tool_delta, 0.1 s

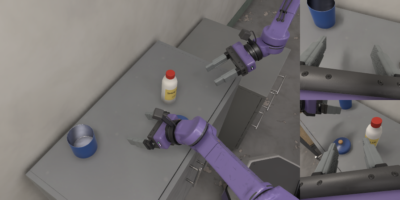R 210 638 599, -84 47 -28, -35 -8 93, 52. L -27 708 437, -73 54 42, 51 0 86, 94. Camera 827, 0 79 61, 100 0 0

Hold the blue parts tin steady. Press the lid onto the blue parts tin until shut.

R485469558498485507500 L513446543502509499500
